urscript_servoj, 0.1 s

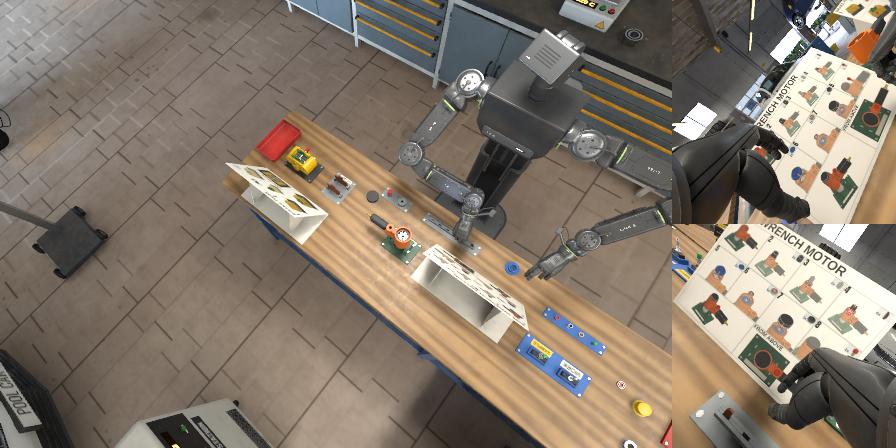R joints 56 16 -99 106 14 -74 98, 409 84 102, -2 18 -98, 99 16 1, 7, tips 12 25 105, 13 54 106, 6 37 62, -9 34 55, -18 33 50. L joints 47 99 -83 130 -3 -18 76, 413 347 218, 34 0 -94, -87 37 -31, 58, tips 12 -4 105, 20 -74 106, 5 -75 106, -8 -34 56, -18 -33 50. Torso joints 917. Base. Camera 996 97 1548, -20 -31 -93, -64 76 -12
servoj([0.9788, 0.2724, -1.7269, 1.8514, 0.2525, -1.2906, 1.7094]) # right
rq_move(232) # right
set_thumb([0.012, 0.025, 0.105]) # right
set_index([0.013, 0.054, 0.106]) # right
set_middle([0.006, 0.037, 0.062]) # right
set_ring([-0.009, 0.034, 0.055]) # right
set_little([-0.018, 0.033, 0.050]) # right
servoj([0.8272, 1.7294, -1.4527, 2.2713, -0.0569, -0.3200, 1.3245]) # left
rq_move(71) # left
set_thumb([0.012, -0.004, 0.105]) # left
set_index([0.020, -0.074, 0.106]) # left
set_middle([0.005, -0.075, 0.106]) # left
set_ring([-0.008, -0.034, 0.056]) # left
set_little([-0.018, -0.033, 0.050]) # left
set_torso([0.917])
set_base([0.000, 0.000, 0.0000])

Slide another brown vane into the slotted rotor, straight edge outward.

servoj([0.8711, 0.1162, -1.7428, 1.7150, 0.1697, -1.4128, 1.8405]) # right
set_index([0.013, 0.053, 0.106]) # right
set_little([-0.017, 0.033, 0.050]) # right
servoj([0.8264, 1.7292, -1.4508, 2.2727, -0.0537, -0.3212, 1.3219]) # left
set_ring([-0.008, -0.034, 0.055]) # left
